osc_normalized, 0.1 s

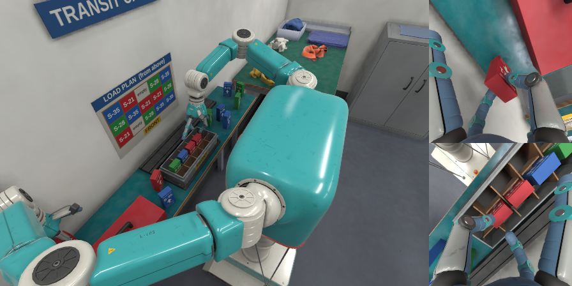R 388 -76 130, -1 17 -99, 100 -3 -2, 26, tips 0 -20 124, 92 0 112, 0 19 123, -91 0 112. L 522 494 94, 1 -1 -100, -97 -25 0, 20, tips 0 18 123, 93 0 111, 0 -15 124, -91 0 113. Base. Camera -2 472 744, 33 -60 -73, -88 -47 -2

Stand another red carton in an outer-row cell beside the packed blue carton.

[-0.009, -0.140, 0.036, -0.019, 0.009, -0.135, 0.59, 0.000, 0.000, 0.000, 0.007, 0.000, -0.005, 0.000, 0.000, 0.000, 0.000, 0.000, 0.000, -0.005, -0.024, 0.158, 0.000, 0.000, 0.000, 0.92, 0.000, 0.000, 0.000, -0.005, 0.000, 0.010, 0.000, 0.000, 0.000, 0.000, 0.000, 0.000, 0.000, 0.000, 0.000]
